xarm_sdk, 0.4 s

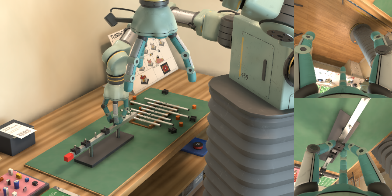R 396 -405 113, 0 0 -100, -58 82 0, 16, tips 0 -29 148, 8 6 148, -7 6 147. L 525 226 535, 0 0 -100, 0 -100 0, 142, tips 0 82 147, 71 -41 147, -71 -41 147. Base. Camera 911 1122 906, -35 -85 -40, -92 38 1
right.set_servo_cartesian([395.8, -404.8, 113.4, -180.0, 0.1, -144.7])
right.set_gripper_position(96)
right.move_thumb(0.0, -29.3, 148.2)
right.move_index(8.0, 5.5, 148.3)
right.move_middle(-7.0, 5.8, 147.1)
left.set_servo_cartesian([525.2, 226.5, 534.7, -180.0, 0.1, 0.0])
left.set_gripper_position(850)
left.move_thumb(0.0, 82.0, 146.6)
left.move_index(71.1, -41.0, 146.5)
left.move_middle(-71.1, -41.0, 146.5)
base.move(0.0, 0.0, 0.0)

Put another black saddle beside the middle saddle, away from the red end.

right.set_servo_cartesian([395.7, -404.6, 101.7, -179.9, 0.1, -144.7])
right.set_gripper_position(7)
right.move_thumb(0.0, -16.2, 144.0)
right.move_index(5.6, -2.1, 145.9)
right.move_middle(-3.6, -2.1, 143.9)
left.set_servo_cartesian([525.1, 226.5, 534.6, -180.0, 0.0, 0.0])
base.move(-0.2, 0.0, 0.0)
